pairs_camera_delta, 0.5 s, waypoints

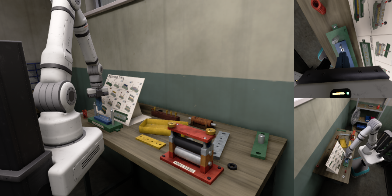R -276 59 1062, 5 97 25, 87 -16 46, 0. Base. Camera 402, -5 -97 -25

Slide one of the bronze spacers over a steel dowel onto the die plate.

position x=+95 y=-165 z=+21 rotation rx=+0.4 ry=+9.4 rz=+2.2 grip=+33 | base forward=+0 left=+0 turn_left=+0.0
